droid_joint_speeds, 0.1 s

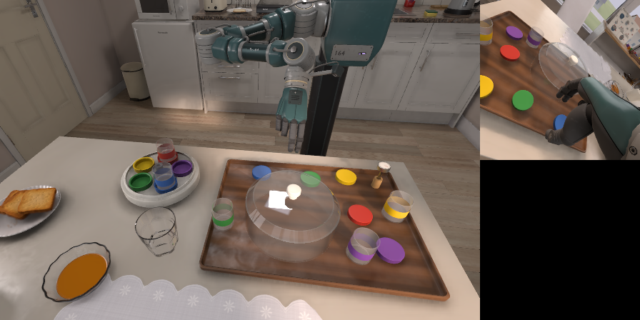R joints 71 63 -74 127 49 -80 67, 493 -178 127, -1 -1 -100, 100 -5 -1, 63, tips 15 7 124, 24 86 125, 7 86 126, -10 40 66, -21 39 60. Torso joints 601. Base. Camera 1086 -240 529, -76 -12 -63, -14 99 -2

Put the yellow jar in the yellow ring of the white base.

[0.15, -0.72, -0.17, -0.41, -0.14, -0.21, 0.22, 0.34, 0.000, 0.000, 0.000, 0.000, 0.000, 0.000, 0.000, 0.000, 0.000, 0.000, 0.000, 0.000, 0.000, 0.000, 0.000, -0.005, 0.000, 0.000, 0.00]
